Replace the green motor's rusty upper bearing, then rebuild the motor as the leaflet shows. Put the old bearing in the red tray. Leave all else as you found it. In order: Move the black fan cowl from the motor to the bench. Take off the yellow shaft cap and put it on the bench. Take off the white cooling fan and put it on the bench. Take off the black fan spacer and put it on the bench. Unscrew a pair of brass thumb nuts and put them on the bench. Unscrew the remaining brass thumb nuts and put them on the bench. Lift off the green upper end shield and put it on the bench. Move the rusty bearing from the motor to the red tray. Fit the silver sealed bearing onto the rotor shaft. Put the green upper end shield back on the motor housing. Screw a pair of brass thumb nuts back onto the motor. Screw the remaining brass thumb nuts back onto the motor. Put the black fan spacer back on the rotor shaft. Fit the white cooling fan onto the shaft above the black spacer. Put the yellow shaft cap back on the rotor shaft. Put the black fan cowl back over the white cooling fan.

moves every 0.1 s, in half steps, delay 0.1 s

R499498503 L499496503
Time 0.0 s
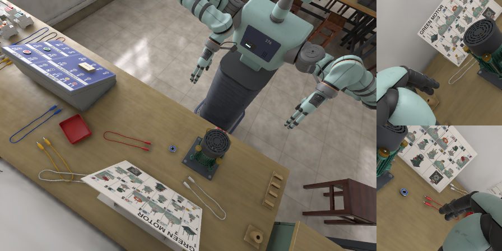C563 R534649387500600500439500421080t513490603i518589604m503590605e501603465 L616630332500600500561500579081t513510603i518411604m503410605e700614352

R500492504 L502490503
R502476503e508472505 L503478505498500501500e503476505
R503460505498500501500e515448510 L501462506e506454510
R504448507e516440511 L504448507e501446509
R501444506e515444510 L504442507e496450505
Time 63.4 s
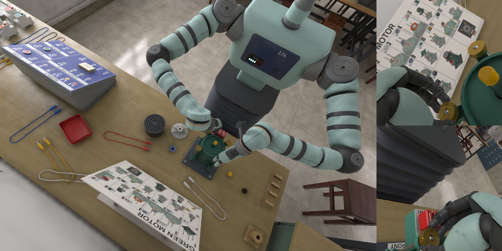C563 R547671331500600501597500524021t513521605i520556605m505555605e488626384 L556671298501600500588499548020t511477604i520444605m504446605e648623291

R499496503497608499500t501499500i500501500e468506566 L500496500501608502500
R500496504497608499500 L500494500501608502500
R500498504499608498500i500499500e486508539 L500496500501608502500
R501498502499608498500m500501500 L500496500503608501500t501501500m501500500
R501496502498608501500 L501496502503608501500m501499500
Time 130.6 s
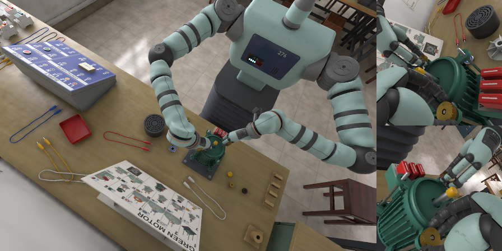C563 R535670310498600501600502491023t513521605i520557606m506557605e492619376 L568671319502600499598498517023t513478605i520443605m505443605e655617290

R499500503497602499500 L500496500501602502500t500501500
R499498503497600499500 L499496498503600501500i500501500
R502498503499598498500 L498496497503598501500i500502500
R502498503499596498500t499500500 L498496501503598501500
R502498503498600501500 L499496503503602501500m500501500
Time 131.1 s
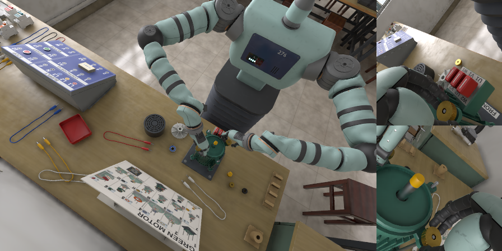C563 R535671311499600502549502413025t514520605i520558605m506559605e482612388 L568671318501600499571498429025t513479605i520442605m505442605e654609289

R503496501498604501500 L499496503502606499500
R502494499496584500500 L500496504502584499500
R502494499495540503500 L499496503500540500500
L501496502500512500500t500501500i500499500
Lm500499500
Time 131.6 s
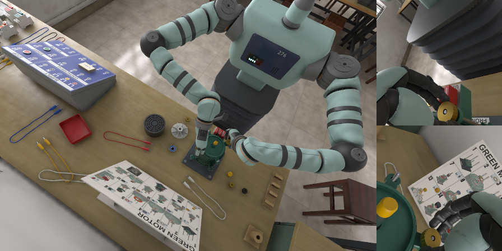C563 R535671310500600500484500401026t513520605i520559605m506559605e485613384 L568671319500600500511500401024t513479605i520443605m505443605e639614290

hold
R499496503500500500500t500506500i500494500m500495500 Lt500494500i500504500m500505500
Lm500505500
R501498502500502500500t500503499i499498499m500499499 L500498504500502500500t500497500i500502500m500502500
Rt500508498i499498499m499498499 Lt500495499m500501499
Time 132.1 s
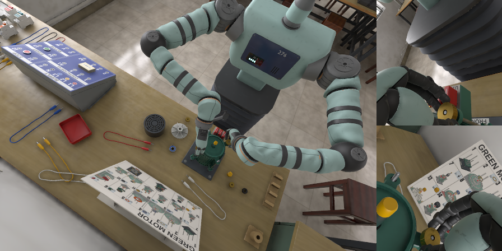C563 R535670310500600500484500401020t513522605i521555606m506555606e484613384 L568670319500600500510500401020t513477605i520445605m505445606e638614290

R501498502502476499500t501515495i499494498m499495497 L501498502500476500500t501487496i499504499m500504498
R502498503503430501500t502519494i499492498m499492497 L501498502500430500500t501486496
R502498503500402500500 L501498502498404501500t501490497i499503499
R501496502499398498500i499491497m500492497 L502496503498400501500t502489496i499504498m500504498
R498496501499402498500 L501498502500400500500t502486495i499506498m500506498
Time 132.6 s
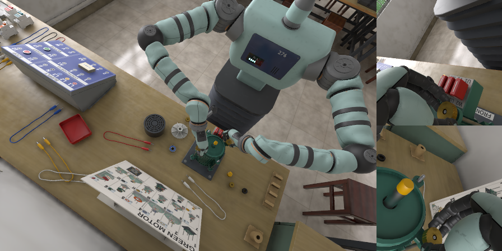C563 R535671311499600502537502407016t514525604i520555605m504555604e482611388 L568671319501600499560498420018t512476604i520445605m505445605e648613289

R499496498499406498500 L503498501501404502500t502484495i499507498
R500496500499404498500t500517494 L502496503499406503500t502484495m500507498
R501496502501398497500 L500498504500402500500m500507497e512534504
R503496501502394499500 L502498503500394500500
R503496501500392500500 L501496502498390501500
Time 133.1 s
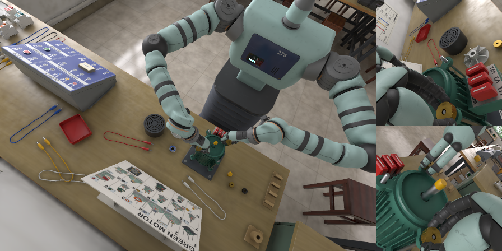C563 R535671310500600501597500476016t514525604i521554605m505554604e486615382 L568671319502600501600498501017t511475604i520445605m505445605e657611290

R502496503500390500500 L500496500497390502500
R502496503500390500500 L500498500497390502500
R504496502501398502500 L498496501496398500500
R504496502499436503500e557502459 L498496501495440499500
R502496503 L500496500496480498500
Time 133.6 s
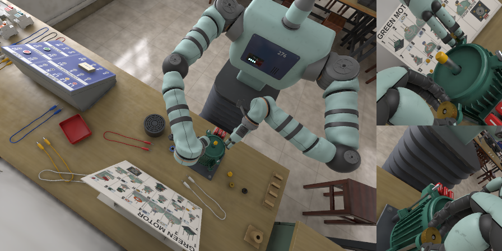C563 R535671310501600500575499566016t514525604i521554605m505554604e505616363 L568671319499600501555500584018t512475604i520446605m506445604e641620291

hold
Rt499517495i498492498 L500496500
Rt499513496i498494498m500495498 Lt503487496i499505498m499505498
R502496503501498502500t500504499i499498500m500498500 Lt501496499i500502500m500502500
R502496503501506502500t500499500i501500500m500501500 L500496500499506498500t500501500i500499500m500499500
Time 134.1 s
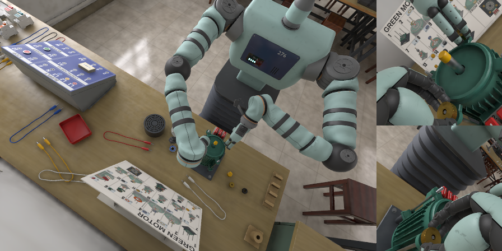C563 R535670310501600500572500570017t514524604i520554605m505554604e507617362 L568671319500600500551500586018t512476604i520445605m505445604e637619291

R502498503501544502500t500499500i501501500m500501500 L501498502499544498500t500501500i500499500
R499498503501586502500t500499500i500502500m500502500 L503498501499586498500t500501500i500498500m500498500
R499496503499604503500m500502500 L503498501500606500500
R500498504498608501500 L502498503500610500500i500499500e577466496
R499498505499608498500 L502498503500608500500
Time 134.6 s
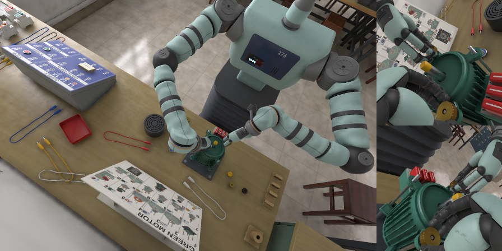C563 R535670310498600501599501512022t514521604i521557605m505556605e496620372 L568671319502600500593499538023t512478604i521443605m505443605e651619291

R498496504499606498500 L501496502503606501500m500501500
R499498503498602501500 L501496497503602501500
R499500503498600501500t499500500 L500496496501600502500i500501500m501502499
R502498503497600499500 L499496498503600501500
R502496503497600499500m500501500 L499494503503602501500
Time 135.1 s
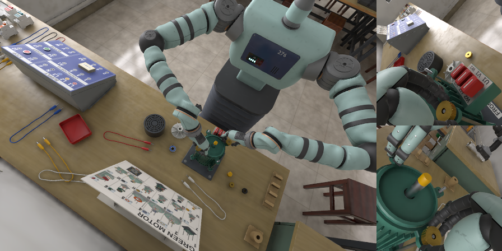C563 R535671310499600502564502423023t514521604i521557605m505557605e483616388 L568671318501600498582498443023t512478604i521443605m506443605e656608289

R502496503498602501500 L500496504503604501500
R503496501498608501500t500499500i500501500 L501496502502608499500
R502494499496582500500 L501496502502580499500
R500494500497536502500 L499496503500534500500
L502498503499508498500m499501500
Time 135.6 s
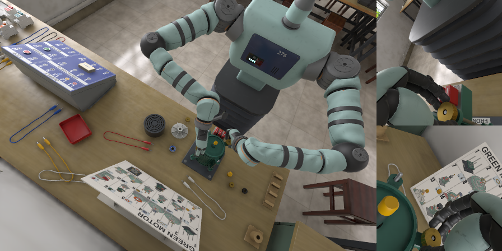C563 R535670310501600500486501401024t513521604i521558605m505558605e484616385 L568670319499600501512501401023t512478604i521443605m506444604e640613290

Ri499500500 Lm499500500
Rt500501500i499499500m501501501 Lt501500500i499500500m499499501
Rt500505500i499495500m501496501 Li499504500m500503501
R501498502500502500500i500495500 L501498502498502501500t501500500
Rt500501500i500499500m500499500 Lt501495499i500501500m500501500
Rt500508498i500498499m500498498 Lt501488497i499503499m500503498
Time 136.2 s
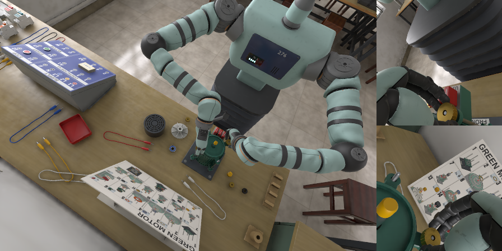C563 R535670310500600501484500401020t513522605i520555606m506556606e485616384 L568670319500600500510500400021t512479604i520445605m505445605e638613290

R501498502500470500500t501515496i499494498m499494497 L500498500499470498500t502481495i499506498m500506497
R501500502500426500500t501518493i499492497m499492496 L501498502499426498500t502482495i499507498
R501498502500402500500t501517494m500493497 L502496503500402500500t501488497i499506498m500505498
R501498502500396500500t501518494i499491498m500492498 L501498502499396503500t501488497i499507498
R500496500499398498500 L503498501499398503500t502484496i499508498m499507498
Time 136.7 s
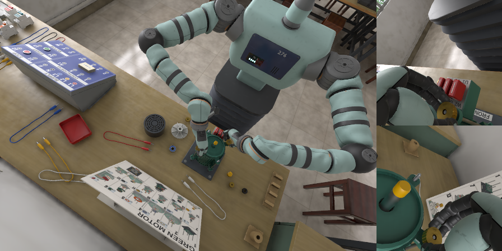C563 R535671311499600501530502405017t513525604i520555605m505555604e482614389 L568670319501600499554498416018t512476604i520445605m506445605e648612289

R499496498501402497500 L503498501499402503500t502482494m499507497
R500498500501404497500i498491497 L502498503501406502500i499509497e523502503
R502498499501398497500 L502498503501400502500t502484494m500508497e513544506
R503498501499394498500 L501500502498392501500
R503496501500392500500 L500498500498390501500
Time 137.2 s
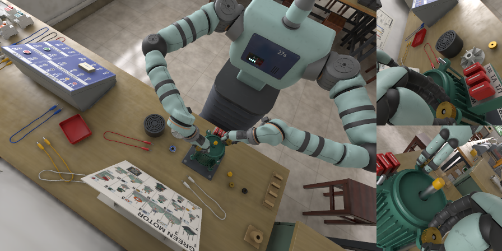C563 R535671310499600501595501470017t514525604i520555605m505554605e487617382 L568671319502600500600498495017t512475604i521445605m505445605e658611290

R501496502501390502500 L500496500498390504500
R502498503501390502500 L500498500497390502500
R503498501501404502500 L498496501496404500500
R503496501501448502500 L498496501496448500500
R502496503501484502500
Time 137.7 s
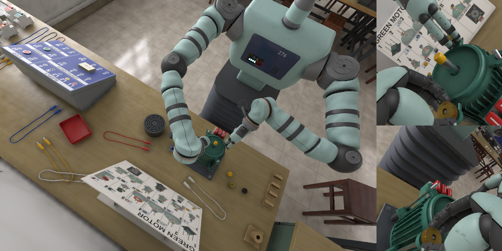C563 R535670310500600500577500564017t514525604i520555605m505554605e506617363 L568671319500600501557500582018t513476604i521446605m505446604e640620291

hold
hold
Rt500512497i499494499m500495498 L501496502499498498500t501488497i499505499m500504499
R502498503500506500500t500503500i500499500m500499500 L501496502499506498500t500497500i500501500m500501500
R502498503500544500500t500499500i500501500m500501500 L501498502499546498500t500501500i500499500m500499500
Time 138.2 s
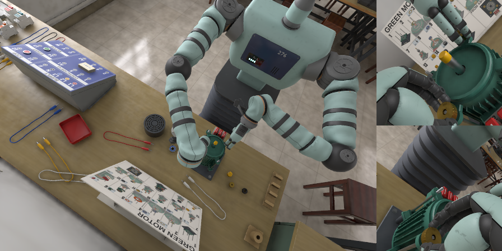C563 R535670310500600500572500570017t514524604i520555605m505554605e507616362 L568670319499600500551500586018t512476604i521446605m505446605e637620292

R501498502501586502500t500499500i500502500m500502500 L501498502501586497500t500501500i500499500m500499500
R499498503500604500500t500499500i500502500m500502500e424508567 L503498501500606500500t500501500i500498500m500498500e592478493
R499498503497608499500t501499500i500502500m500502500 L501498502500610500500
R500498504497608499500i500501500 L502498503500608500500
R500496504499606498500t501500499i500501500 L501496502503606501500
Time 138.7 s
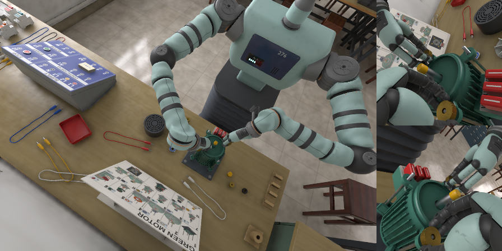C563 R535671310499600501600501502022t513521605i520557605m505557605e492618376 L568671319502600499596498528023t513478604i521443605m505443605e654616290

R499498503499602498500 L500494500503602501500m500501499
R499498503498598501500m500501500 L499496498501598502500e482486497
R501496502498598501500t499499500 L499496498503598501500
R502498503499598498500 L500494500503598501500i500501500
R502498503499600498500 L499496503503602501500
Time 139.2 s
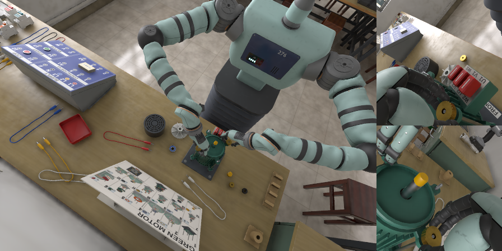C563 R535671310498600502557502418023t514521604i520558605m505558605e482610388 L568671318501600498577498436023t513478604i521443605m505443604e653610289

R503496501496604500500 L500498504502606499500
R502494499494584501500 L500496504502584499500
R502494499497540502500 L499496503502540499500
Ri500501500 Lt500500499
hold
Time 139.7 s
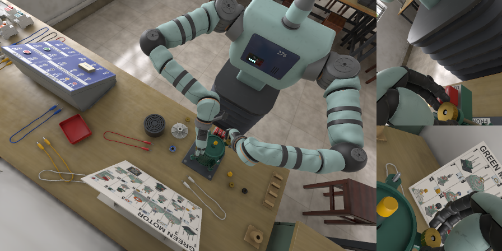C563 R535670310500600500485500401025t513520604i520558605m505558605e484612384 L568670319500600500511501401023t513479604i521444605m505443604e639614290

hold
R499496503500502500500t499504501i500495500m501495500 L501496502497500499500t500501500i499503500m500503501
Ri500495500 Lt500502501
Rt500504500i500495500 Lm500503501
R501498502500494500500t500504499i500499500m500498499 L503498501500494500500t500494499m500501499
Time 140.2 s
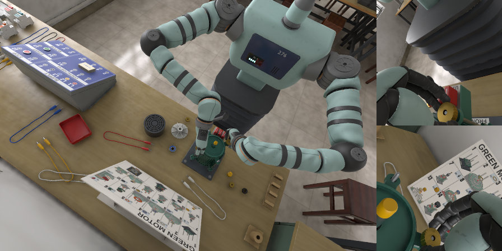C563 R535670310500600500484500401021t513522605i520555605m506555606e485612384 L568670319500600499510499401023t513480604i520445605m505445605e638614290

R501500502500454500500t501511496i499496498m499495497 L503498501500454500500t501486497i499505499m500504498
R502500503503414501500t502518494i499492497m499492496 L503498501500414500500t502481494i499508497m500507496
R502498503500400500500t501518494i499491497 L503498501498402501500t502485495e571482494
R501496502499402498500i499490497m500492497 L503498501498402501500t502484495i498510497m500509497
R500496500499406498500m500491497e506524494 L503498501499404503500
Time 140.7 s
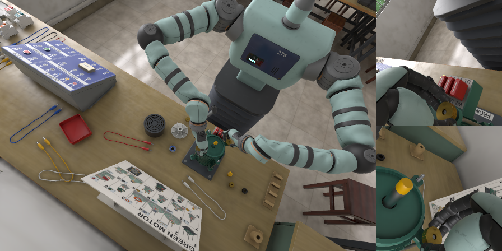C563 R535671311499600501536502407017t514525604i520555605m505554605e482609388 L568671319501600499559498419018t512476603i521446605m505445604e649612289

R500496500499406498500 L503498501499404503500
R501496502499402498500 L502498503501404502500t503485496e523514503
R503496501500398500500 L502498503501398502500e513554506
R503496501502394499500 L503498501499392503500
R502496503502390499500 L501498502498390504500
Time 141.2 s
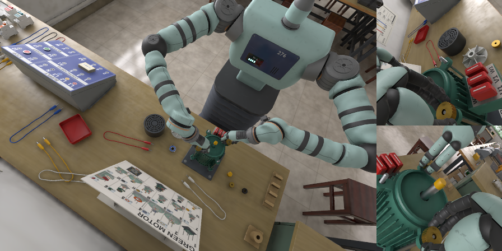C563 R535671310499600500597501474016t514525604i521555605m505554605e487617381 L568671319502600500600498499017t512475604i520446605m505445605e657612290

R502496503500390500500 L501498502498390501500
R502496503499392503500 L501498502498390501500
R502496503499414503500 L501496502497412502500
R501496502501456502500 L501496502496456500500
Lt501483494m499507497
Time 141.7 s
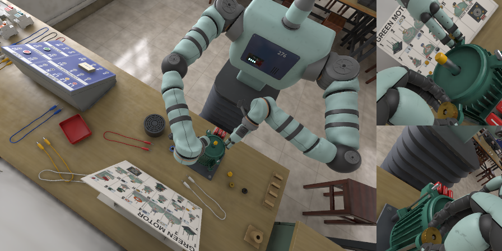C563 R535671310501600500576499565016t513524604i521554605m505554605e506617363 L568670319500600501556500583018t514476604i520446605m505447605e640620291

R502496503
R502496503499500503500
hold
hold
hold
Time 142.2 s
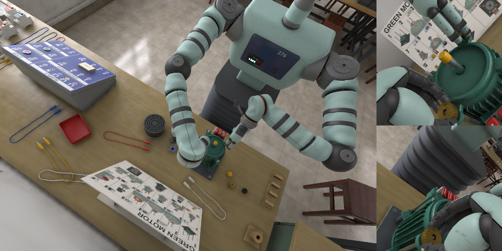C563 R535670310500600500572500569016t514524604i521554605m505553605e507616362 L568670319500600500552500586017t513476604i520447605m504447605e637619292

Rt499514496i498493498m500494497 L501498502500498500500t501486496i499508498m500505498
R502496503500506500500t500505499i499497499m500498499 L501498502500504500500t500495499i500503499m500502499
R502496503500544500500t500499500i500501500m500501500e471520525 L501498502500544500500t500501500i500499500m500499500
R501496502500586500500t500499500m500501500 L502498503500586500500t500501500m500499500e586498492
R499498503500604500500t500499500i500502500m500502500 L504498502500606500500t500501500i500498500m500498500
R499498503498608501500t501499500i500502500m500502500 L502498503500610500500t500502500i500498500m500498500
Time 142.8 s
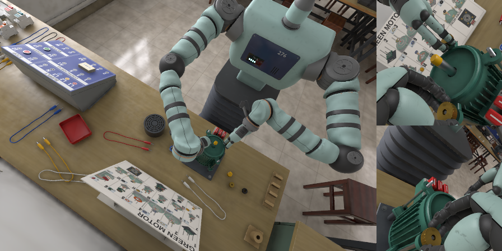C563 R535670310500600500591500542020t513522604i521555605m505555605e500619368 L568671319501600500576499565021t514478604i520445605m504445605e646619291

R499496503498608501500 L502498503503608501500
R499496503499604498500 L501496502503606501500t500501500
R499498503499600498500 L500494500501602502500
R500498504497600499500m500501500 L500494500501598502500e479482496
R502498503497600499500t499500500 L498494501503600501500
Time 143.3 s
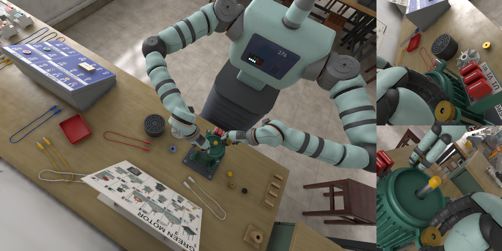C563 R535671310499600502583502445023t514521604i521557605m505557605e484619386 L568671319502600498595498469025t514480604i520442605m504443605e657608289

R504498502497600499500 L499494503504604500500
R504496502498602501500 L501496502503606501500
R501496502498606501500 L499498503503606501500i500499500
R500494500496580500500i499501500 L499496503502578499500
R500494500497536502500 L499496503499534498500
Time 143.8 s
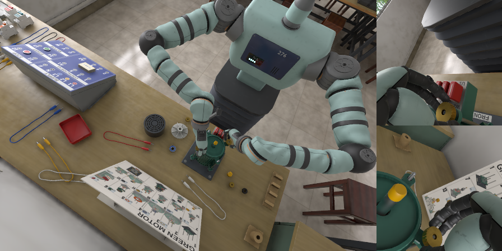C563 R535671311500600502500502400024t513521604i521558605m505558605e483616387 L568671319500600500526500403025t514480604i520442605m504443605e642613290

Lm501499500
Lt499500500
L503498501500500500500i500501500
R503498501500500500500t500505500i500496500m501495500 Lt499496501i500505500m500504501
L501498502500502500500t500496500m500504500
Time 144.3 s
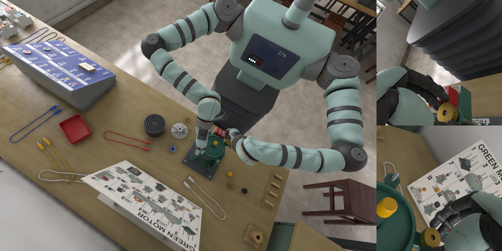C563 R535670310500600500484500401024t513521604i520558605m505558605e485617385 L568670319500600500511500401025t513480604i520442605m505442605e638613290

R501498502500502500500t500501500i500496500 Lt500495500m500504500
Rt500504499i500500499m500499499 Lt500494498i499503499m500502499
R504500502500470500500t501511497i500497499m499496498 L503498501500472500500t501488497i499505498m500504498
R502500503502426499500t502517495i499495498m499493497 L503498501498426501500t501484495i498507498m500507497
R500498504502402499500i499494499 L501496502498400501500
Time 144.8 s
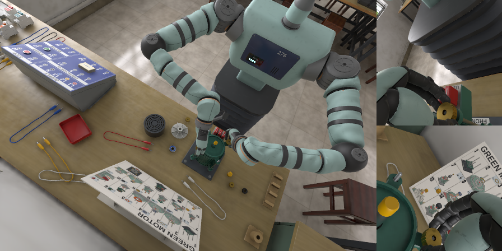C563 R535671310500600500493500400019t512523604i520555605m505555605e484617386 L568671319500600500519500402019t512477604i520446605m505445605e640614290

R501498502500396500500i499493498m500493497 L501496502498396501500t502485495i499508498m500508497
R500496500499398498500t500514496m500492497 L502498499498398501500e550462498
R500496500499404498500 L503498501501402502500
R502496499499402498500 L502498503501404502500t502486496i498509497e524500502
R503498501499396498500 L502498503501400502500e515546505
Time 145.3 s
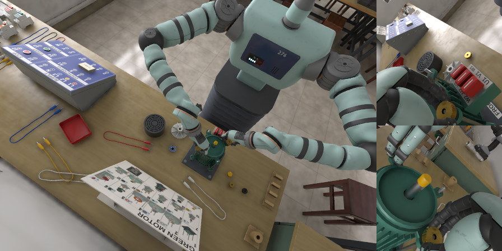C563 R535671311499600501577501436017t514525604i520555605m505554605e483615387 L568671319502600499591498459017t512475604i521446605m506445605e655606289

R503498501500392500500 L503498501499394503500
R503496501500392500500 L502496499497390502500
R504496502501392502500t498514495 L502496499497390502500t504485496i498508498
R504498502501390502500 L501496502497390502500
R504496502501404502500 L501496502497404502500
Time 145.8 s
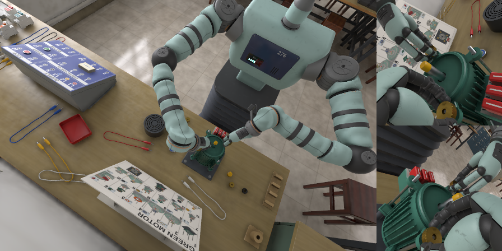C563 R535671310501600500595499531017t514524604i520555605m505554605e497619370 L568671319501600501583499555018t513476604i521446605m506445605e649618290

R502492503499446503500 L501492502496448500500
R502492503 L499490503497484499500
R502492503 L501492502
R501492502 L501494502
hold
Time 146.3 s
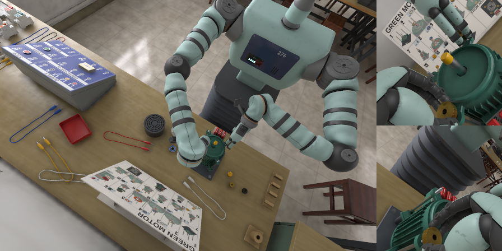C563 R535670310501600500572500569017t513524604i520555605m505554605e507617362 L568670319500600500551500586018t514476604i520446605m506446605e637618291

hold
R502484503 L501490502t500486496i499507498m499506498
R499474503t499512497i499495499m500494498 L503482501t500494498i499503499m500503499
R483478503500512500500t499511497i499496499m500495498 L502478496500502500500t500501500i500499500m501500500
R466486506500524500500t499509497m501495498 L504478488500506500500
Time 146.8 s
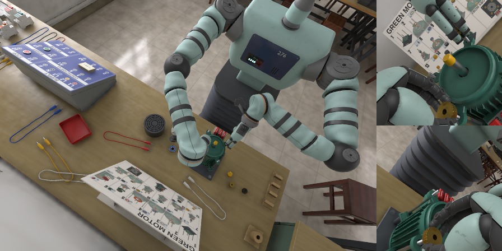C563 R535667310500600500572500569017t512524604i520555605m505554605e506615362 L568668319500600500551500586018t513476604i520446605m505446605e637617291

R456494508500532500500t500509498i499497499 L506486475500512500500
R450498507500534500500t500508498m500495498 L508494463500518500500i500501500
R452500506500534500500 L512498451500520500500t500498500m499500500
R452504506500536500500t500508498 L515500444500524500500
R452506506500536500500i500498500m500496499 L516504441498526501500t500497500m499501500
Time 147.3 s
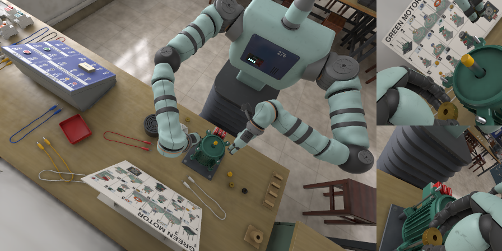C563 R523666311500600500589500546018t511524604i520555605m505555605e497615369 L570665310500600500562500579021t513478605i521445606m506445605e649616290

R453510507500536500500 L513508441498526501500m500501499
R455514506500536500500t501507499e482522528 L513512441500526500500t501497499
R456520505500534500500 L514516442500526500500i499502499m500501499
R457524507498534501500i499497499m500495498 L514522445498526501500t501497499
R462526507498536501500 L513528448500526500500
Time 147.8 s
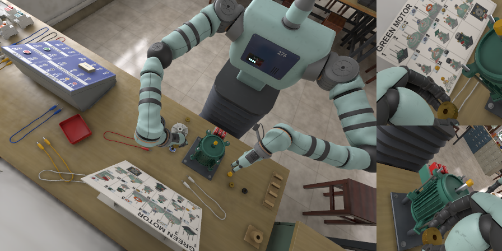C563 R510670312500600500599500513018t512524604i520555605m505555605e490619378 L573669293501600500580500561021t514478605i520445606m506445605e665615291

R464530506500536500500t500506498m500496498 L512534451500526500500
R468534505500534500500i500498500 L511540456498526501500t499496499
R473536505498534501500 L509544462498526501500t499492498i500504499m500502499
R474538504498536501500t500507498 L508548467500526500500t500491498m500503499
R477540505500536500500 L507552473500524500500
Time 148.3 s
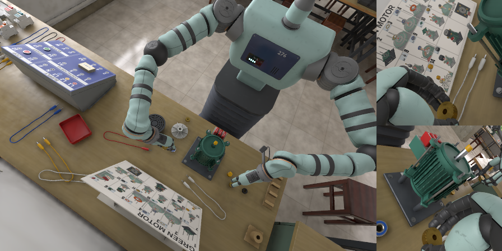C563 R500680313500600500598500479018t512524604i520555605m505555605e486625386 L576680279500600499592500539020t513477604i520445605m505445605e669618293

R481542504500534500500i499497499 L507554477498526501500
R486544504498534501500 L506558482498526501500
R489544505498536501500 L503558486500526500500
R489544505500536500500e497518518 L505556490500526500500
R490546503498536501500e499516514 L503554493498524501500
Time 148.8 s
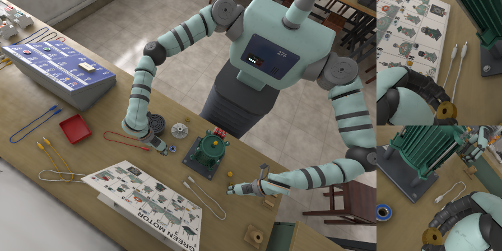C563 R495693313500600500585500447018t512524604i520555605m505555605e485631393 L578697272500600500599500515019t513476604i521445605m506445605e665624293

R495546503498536501500 L502550496498522501500
R498544504498534501500 L502540499500518500500
R499546503500534500500 L501532502499514498500
R499544503500532500500 L501526502497512499500
R501536502498524501500 L501520502
